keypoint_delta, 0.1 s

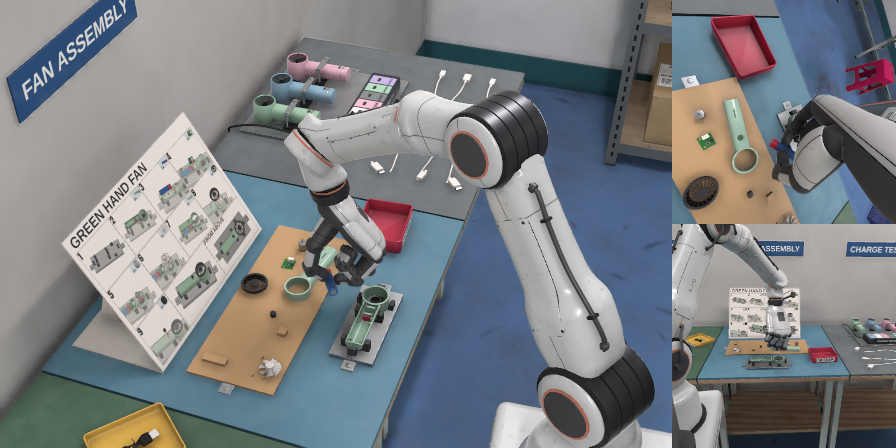R -39 1162 1220, -40 89 -21, 90 43 12, 2, tips 24 49 155, 26 81 157, 9 64 89, -15 61 80, -31 59 72. Base. Camera 2018, -2 64 77, 100 2 0

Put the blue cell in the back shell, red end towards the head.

R498494467529519531523510522t501508496i501492496m500500500r500500500l501500500 B500500500
